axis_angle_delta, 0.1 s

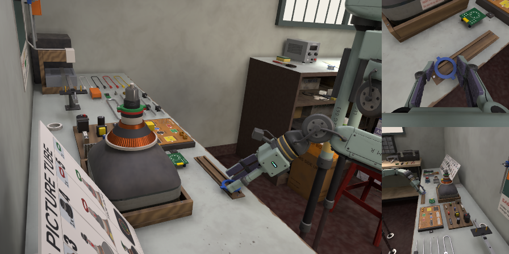R 616 -209 792, 37 -59 -71, -85 -53 0, 50. Base. Camera 1204 147 1209, -69 -62 -38, -69 72 8

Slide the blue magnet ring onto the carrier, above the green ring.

position: 0.1 -0.1 1.9; rotation: 0.45 0.83 -0.34 0.1; gripper: 4.6
